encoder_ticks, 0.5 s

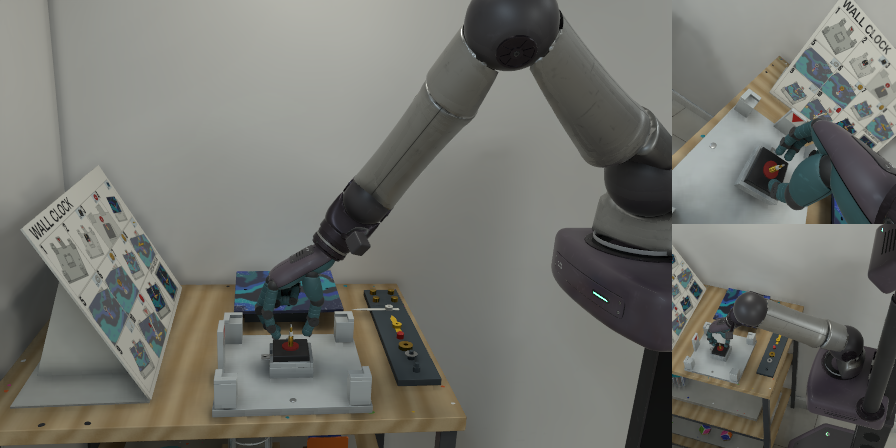R joints -23 57 -48 111 -59 -41 73, 554 -87 919, 0 0 -100, 100 -1 0, 33, tips 15 23 124, 24 71 125, 7 71 125, -10 40 65, -22 40 59. Torso joints 775. Base. Camera 599 789 1352, -12 -95 -28, -99 11 4
1784,2701,1502,3311,1372,1586,2883,33,15,23,124,24,71,125,7,71,125,-10,40,65,-22,40,59,775,0,0,2048

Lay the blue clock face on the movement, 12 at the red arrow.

1857,2556,1543,3377,1307,1787,3378,33,15,23,124,24,71,125,7,71,125,-10,40,66,-21,40,59,775,0,0,2048
